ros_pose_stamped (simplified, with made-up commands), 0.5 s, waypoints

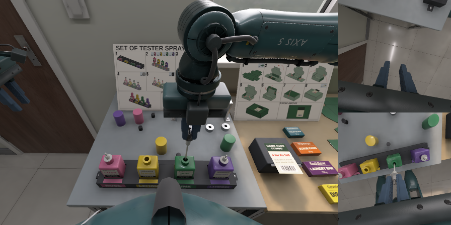R 316 -46 239, -1 -1 -100, 0 -100 1, 10. L 432 429 228, 1 -1 -100, -100 1 -1, 23. Base. Head 0 45. Camera 111 0 506, 71 0 -70, 0 -100 0
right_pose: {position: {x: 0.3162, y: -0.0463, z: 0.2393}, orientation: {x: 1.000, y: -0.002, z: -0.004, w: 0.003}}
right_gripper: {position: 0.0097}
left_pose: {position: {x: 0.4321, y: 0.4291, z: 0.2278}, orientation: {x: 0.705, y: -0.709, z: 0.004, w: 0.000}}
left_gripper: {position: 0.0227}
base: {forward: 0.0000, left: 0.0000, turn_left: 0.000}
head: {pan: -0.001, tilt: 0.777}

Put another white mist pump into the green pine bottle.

right_pose: {position: {x: 0.3145, y: -0.0466, z: 0.1774}, orientation: {x: 1.000, y: -0.002, z: 0.000, w: 0.003}}
right_gripper: {position: 0.0069}
left_pose: {position: {x: 0.4318, y: 0.4291, z: 0.2278}, orientation: {x: 0.705, y: -0.709, z: 0.004, w: 0.000}}
base: {forward: -0.0002, left: 0.0000, turn_left: 0.000}
